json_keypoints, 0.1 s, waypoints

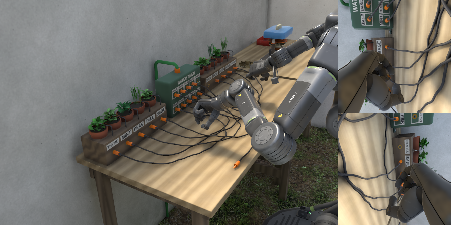R 413 -256 901, 17 -65 -74, 96 27 -1, 11, tips 17 28 107, 17 66 108, 6 44 74, -10 40 66, -21 39 59. L 449 267 884, 35 58 -73, -84 55 3, 12, tips 17 -28 106, 18 -66 108, 6 -44 74, -10 -41 65, -21 -39 59. Base. Camera -141 1270 1524, 53 -73 -44, -83 -56 -6
{"right": {"points": [392.2, -177.5, 989.3, 398.0, -260.1, 901.1, 428.1, -251.7, 900.7], "thumb": [17.2, 28.5, 106.6], "index": [17.3, 65.9, 107.9], "middle": [6.1, 43.6, 73.9], "ring": [-9.5, 39.8, 66.0], "little": [-21.0, 39.3, 59.1]}, "left": {"points": [406.0, 197.7, 972.2, 435.3, 275.8, 884.5, 461.7, 258.5, 883.6], "thumb": [17.2, -28.0, 106.4], "index": [17.7, -65.6, 107.6], "middle": [6.1, -43.5, 74.0], "ring": [-9.8, -40.7, 65.5], "little": [-21.2, -39.2, 59.3]}, "base": [0.0, 0.0, 0.000]}

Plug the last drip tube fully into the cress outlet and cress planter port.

{"right": {"points": [364.6, -257.8, 976.9, 349.3, -338.7, 888.3, 380.8, -338.3, 888.0], "thumb": [17.0, 27.6, 106.2], "index": [17.4, 66.4, 107.7], "middle": [6.3, 43.7, 74.2], "ring": [-9.6, 39.8, 66.0], "little": [-20.8, 39.3, 59.2]}, "left": {"points": [380.0, 203.5, 972.6, 389.9, 286.4, 885.0, 419.6, 276.3, 884.4], "thumb": [17.1, -27.9, 106.6], "index": [17.7, -65.4, 107.6], "middle": [6.2, -43.3, 74.1], "ring": [-9.8, -40.5, 63.9], "little": [-20.9, -39.3, 59.3]}, "base": [0.2, 0.0, 0.000]}
